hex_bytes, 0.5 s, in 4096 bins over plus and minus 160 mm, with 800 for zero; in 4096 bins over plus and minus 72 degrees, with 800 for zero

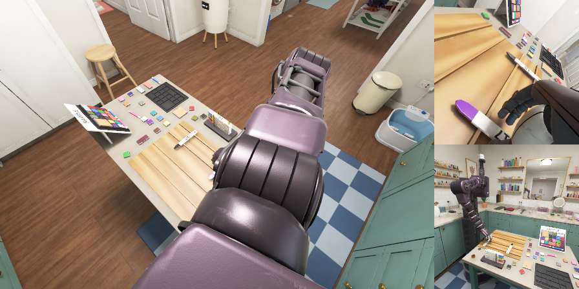R 13 678 355, -5 100 -2, -74 -3 67, 26, tips 12 20 105, 20 58 105, 5 59 105, -9 34 55, -18 33 50. Base. Head -64 56. Camera 706, 0 83 56, 100 0 0

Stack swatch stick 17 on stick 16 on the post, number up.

7F27F88AF800800800AB6800800800800800800800800800800800800800800800800800800800800
